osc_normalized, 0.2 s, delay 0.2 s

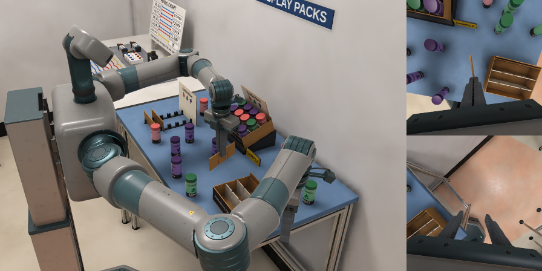R 523 -439 198, 0 0 -100, -63 -77 0, 66. L 512 30 157, 4 2 -100, 47 -88 0, 2. Base. Camera 24 -1156 1025, 28 80 -53, 94 -33 0

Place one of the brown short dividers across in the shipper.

[0.000, 0.000, 0.000, 0.000, 0.000, 0.000, -0.03, 0.043, -0.293, 0.004, 0.023, 0.002, -0.179, 1.00, 0.000, 0.000, 0.000]
